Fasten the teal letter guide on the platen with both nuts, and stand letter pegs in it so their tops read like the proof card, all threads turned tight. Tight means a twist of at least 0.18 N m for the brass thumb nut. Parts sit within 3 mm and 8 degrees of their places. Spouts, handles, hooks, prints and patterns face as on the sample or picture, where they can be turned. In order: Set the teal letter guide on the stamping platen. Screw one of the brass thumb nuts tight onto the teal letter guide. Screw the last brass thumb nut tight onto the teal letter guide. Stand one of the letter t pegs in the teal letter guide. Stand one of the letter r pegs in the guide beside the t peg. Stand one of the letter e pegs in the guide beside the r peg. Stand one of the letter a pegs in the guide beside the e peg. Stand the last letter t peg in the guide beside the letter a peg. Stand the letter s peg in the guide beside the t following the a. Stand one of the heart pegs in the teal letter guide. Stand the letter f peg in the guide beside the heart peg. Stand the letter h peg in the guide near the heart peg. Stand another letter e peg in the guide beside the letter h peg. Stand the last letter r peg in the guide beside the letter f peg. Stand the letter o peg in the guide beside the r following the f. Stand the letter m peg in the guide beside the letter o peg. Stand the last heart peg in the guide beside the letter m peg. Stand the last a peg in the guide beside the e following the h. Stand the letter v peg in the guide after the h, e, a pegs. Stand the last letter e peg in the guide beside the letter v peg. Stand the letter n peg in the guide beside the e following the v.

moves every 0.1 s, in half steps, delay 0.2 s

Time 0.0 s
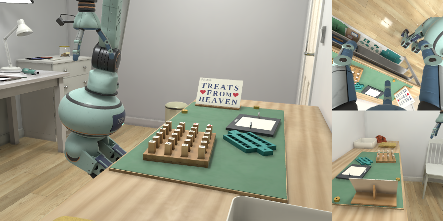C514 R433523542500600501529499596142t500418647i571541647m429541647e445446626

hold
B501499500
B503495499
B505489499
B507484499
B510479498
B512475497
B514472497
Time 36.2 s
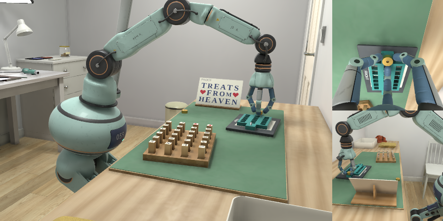C514 R593572553500600500570500429030t500477647i520512647m480512647e513482572

R500500500498382500500
R500500500500384500500
R500500500500384500500
R500500500498384500500
R500500500498384500500
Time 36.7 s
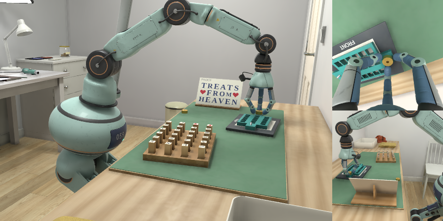C514 R593572553500600500595500532031t500476647i520512647m480512647e513483571

R500500500498384502500
R500500500498384502500
R500500502500382500500
R500500500500384500500
R500500500498382500500
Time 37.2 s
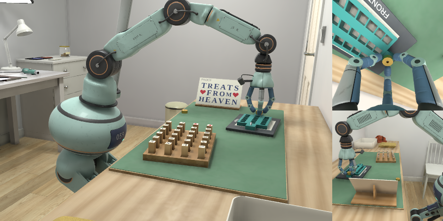C514 R593572553500600500513500599031t500476647i520512647m480512647e513483572

R500500500498386500500
R500500500500394500500
R500500500500422500500
R500500500500464500500
hold
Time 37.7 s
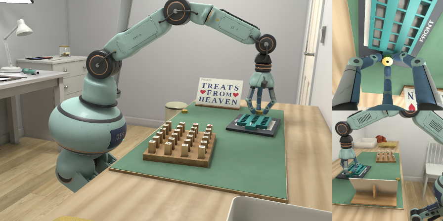C514 R593572553500600500419500559031t500476647i520512647m480512647e513483572

hold
R500500500500500500500t500505500i496498500m504498500
hold
Rt500503500i498499500m502499500
Rt500503498i495497498m504497498
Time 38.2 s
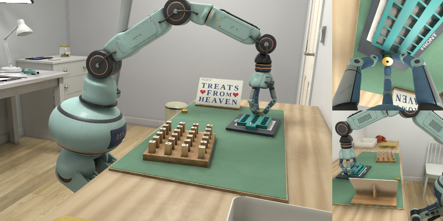C514 R593572553500600500410500545027t500479647i519511647m481511647e513483572

Rt500506497i492495496m508495496
Rt500504498i494497497m505497497
R500500500500504500500t500505498i494497497m505497497
R500500500500524500500m505497498
R500500500500552500500
R500500500500582500500i494497497
R500500500500604500500
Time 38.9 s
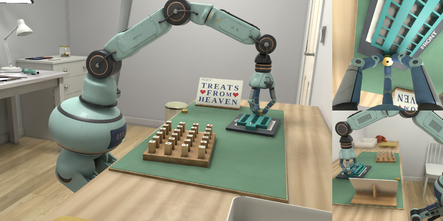C514 R593572553500600500414500552021t500481646i516509646m484509645e513483572

R500500500502614500500t500506498i493496497m507496497
R500500500502618500500t500507497i492495496m508495496
R498500500500618500500i491495496m509494496
R498500500500618500500t500507497
R498500500502618500500
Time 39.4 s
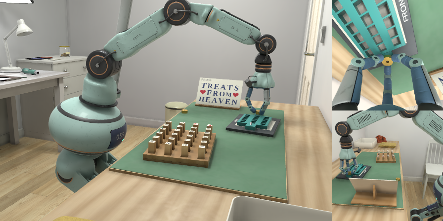C514 R593572553500600500492500600021t500481646i516509646m485509646e513483571

R498500500502618500500m509494495
R500500500500618500500
R500500500500616500500
R498500500502616500500
R498500500502618500500
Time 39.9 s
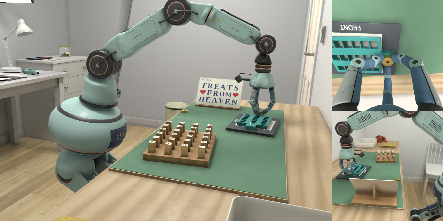C514 R593572553500600500586500550020t500482646i516509646m484509646e513483572

R498500500502618500500
R500500502500618498500
R500500502500618500500
R500500502502616500500
R500500500502616500500
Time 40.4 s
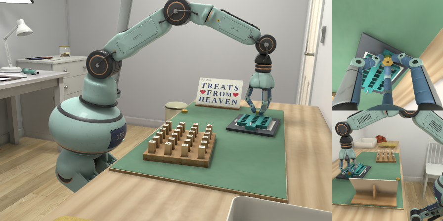C514 R593572553500600500583500444020t500482646i516509646m485509646e513483572

R500500500500618498500
R500500500500618498500
R500500502502616500500
R500500500502618500500
R500500500500616500500
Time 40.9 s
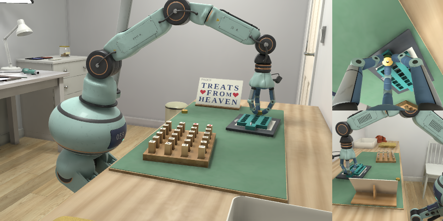C514 R593572553500600500487500401020t500482646i516509646m485509645e513483572

R500500500500616500500
R500500500502612500500
R500500500500592500500
R500500500500566500500
R500500500500536500500t500505498i492496496m506494497
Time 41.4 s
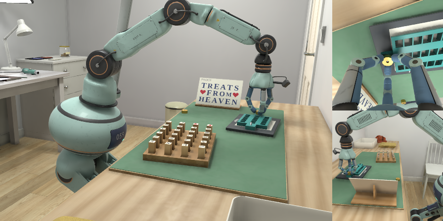C514 R593572553500600500406500467020t500482646i516509646m485509645e513483571

R500500500500512500500t500504498i494497497m504495497
hold
hold
R500500500500492500500t500502499i497499499m503498499
R500500500500478500500t500500501i499500500m500500501
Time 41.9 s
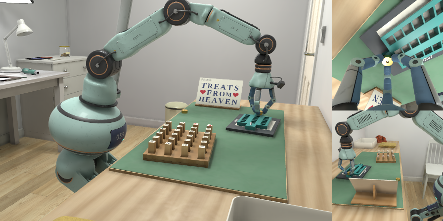C514 R593572553500600500400500498021t500481646i516509646m484509645e513483572

R500500500500440500500t500498500i502501500m498501500
R500500500500404500500t500498500i503501500
R500500500498388500500
R500500500498384500500
R500500500500384500500t500499500m499502501
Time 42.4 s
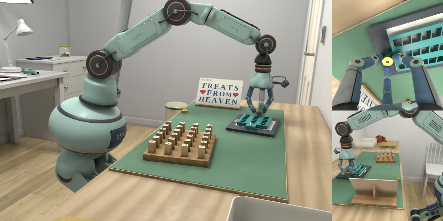C514 R593572553500600500410500456025t500479646i518511646m482509646e513483571

R500500500500382500500
R500500500498382500500t500499500i501501500m498502501
R500500500498382500500
R500500500500384502500
R500500500500382502500t500499500
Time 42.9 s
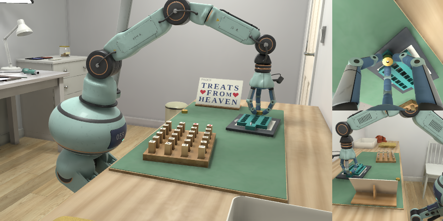C514 R593572553500600500500500400028t500478646i519511646m481511646e513482572

R500500500500382500500
R500500500498384500500
R500500500498382500500
R500500500500382500500
R500500500500384500500
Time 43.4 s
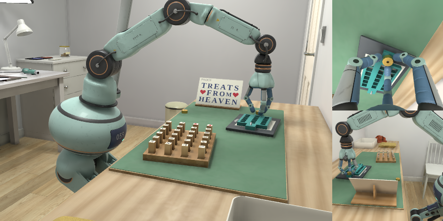C514 R593572553500600500590500456030t500477646i520512646m480512646e513483572

R500500500498384500500
R500500500498384500500
R500500500498382502500
R500500500498382502500
R500500500500382500500
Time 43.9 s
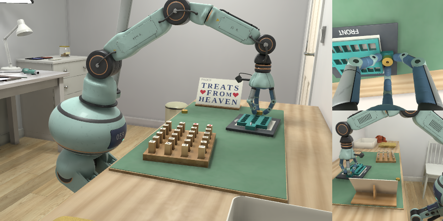C514 R593572553500600500580500561030t500476646i520512646m480512646e513482571

R500500500500384500500
R500500500498384500500
R500500500498382500500
R500500500498386500500
R500500500500392500500
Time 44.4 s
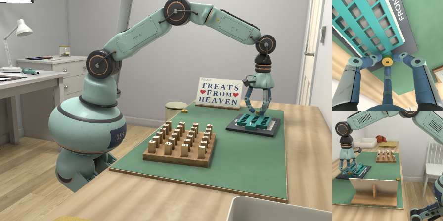C514 R593572553500600500480500598030t500476646i520512646m480512646e513483572

R500500500500404500500
R500500500500442500500
hold
R500500500500498500500
hold
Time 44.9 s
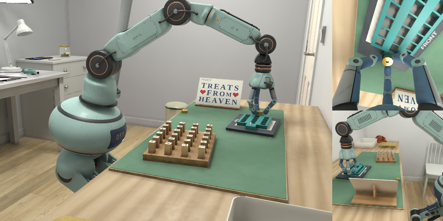C514 R593572553500600500411500546030t500476646i520512646m480512646e513483571

Rt500504500i497498500m504498500
hold
Rt500504500m504498500
Rt500501500m502499499
Rt500504498i495497498m505497497
Rt500505498i493496497m507496497
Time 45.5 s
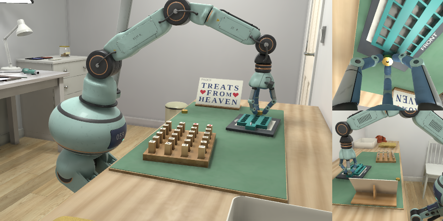C514 R593572553500600500411500545023t500480646i517510646m484510646e513483571

R500500500500504500500
R500500500500524500500t500505498m507496497
R500500500500550500500m506496497
R500500500500582500500
R500500500500606500500
R500500500502616500500
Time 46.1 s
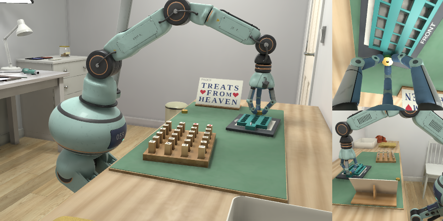C514 R593572553500600500426500568021t500481646i516509646m485510646e513483572

R498500500502616500500t500506497i492496496m507494496
R498500500500616500500t500507497i491496496m508494496
R500500500500616500500i491496496m509493495
R500500500502618500500
R498500500502618500500t500507497
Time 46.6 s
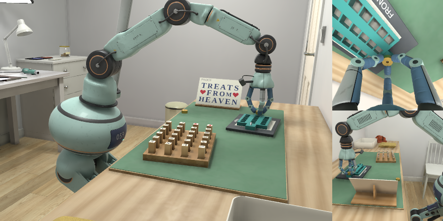C514 R593572553500600500526500597020t500481646i516509645m484509646e513483572

R498500500500618500500
R498500500500616500500
R498500500502616500500
R498500500502618500500
R500500500502618500500
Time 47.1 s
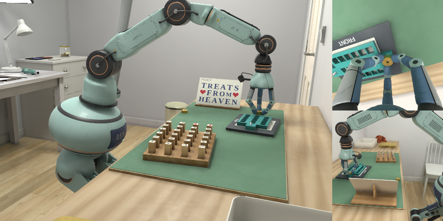C514 R593572553500600500598500520020t500482645i516510646m484509646e513483572

R500500500500618498500
R500500500500618498500
R498500502502618500500
R500500502502618500500
R500500500502616500500i491494495
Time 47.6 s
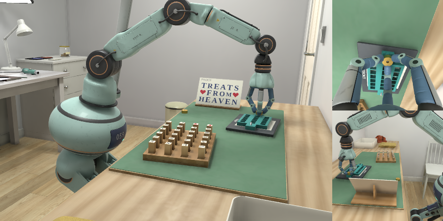C514 R593572553500600500560500420020t500482645i516509646m485509646e513483572

R500500500500618500500
R500500500500618500500
R500500502500618498500
R500500500502618498500
R500500500502616500500
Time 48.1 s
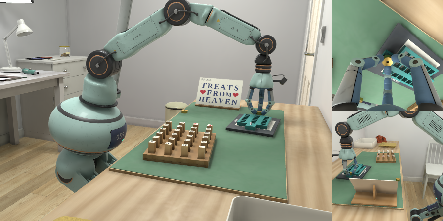C514 R593573553500600500455500411020t500481645i516509646m485509646e513483571

R500500500500612500500
R500500500500594500500
R500500500500566500500
R500500500500536500500t500506498i492497497m507495497
Rt500504499i494498498m505496498
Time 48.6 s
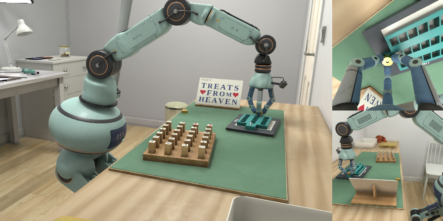C514 R593573553500600500401500488020t500481646i516509645m485509646e513483572

hold
hold
R500500500500492500500t500504499i495498498m504496498
R500500500500478500500t500501499i498499499m502499499
R500500500500440500500t500499500i501500500m499501500
